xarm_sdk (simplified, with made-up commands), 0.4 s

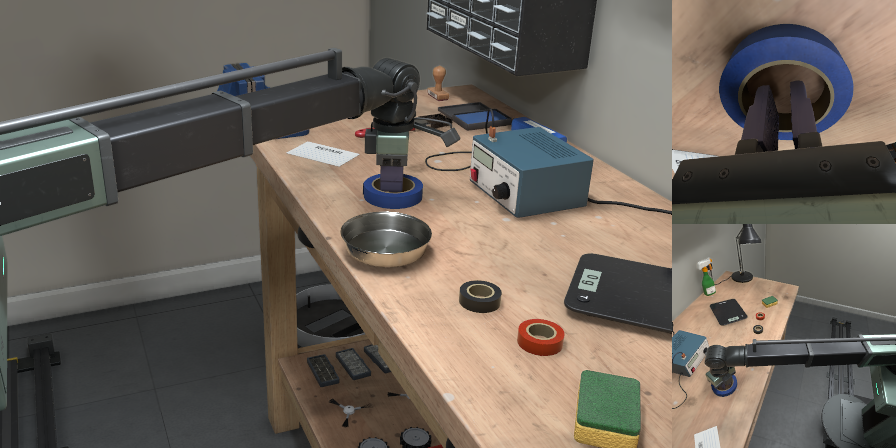R 791 277 27, 0 0 -100, -42 -91 0, 15. Camera 253 -936 610, 30 84 -45, 94 -34 0
arm.set_servo_cartesian([790.7, 277.0, 27.1, -179.9, -0.3, -24.9])
arm.set_gripper_position(137)

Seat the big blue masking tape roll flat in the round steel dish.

arm.set_servo_cartesian([790.7, 277.0, 21.2, -179.9, -0.3, -24.9])
arm.set_gripper_position(390)
